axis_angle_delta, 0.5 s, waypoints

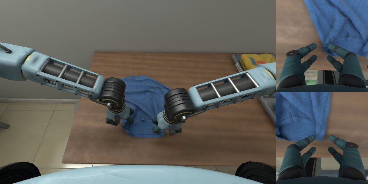R 276 -113 77, 0 -1 -100, 0 -100 1, 33, tips 19 -25 131, 19 25 131, -19 25 131, -19 -25 131. L 313 73 77, 0 1 -100, 2 -100 -1, 28, tips 19 23 130, 19 -22 130, -19 -22 130, -19 21 130. Base. Head 0 57. Camera 123 0 598, 54 0 -84, 0 -100 0

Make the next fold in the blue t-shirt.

right position: -0.2 0.1 -0.1; rotation: 0.06 0.03 1.00 0.8; gripper: 3.3; thumb: 0.0 0.0 0.0; index: 0.0 0.0 0.0; middle: 0.0 -0.1 0.0; ring: 0.0 0.0 0.0
left position: -0.1 -0.2 0.0; rotation: -0.36 0.11 0.93 1.1; gripper: 3.6; thumb: 0.0 0.3 0.1; index: 0.0 -0.5 0.2; middle: 0.0 -0.4 0.2; ring: 0.0 0.5 0.1
base: 0.0 0.0 0.0
head: -0.1 0.0
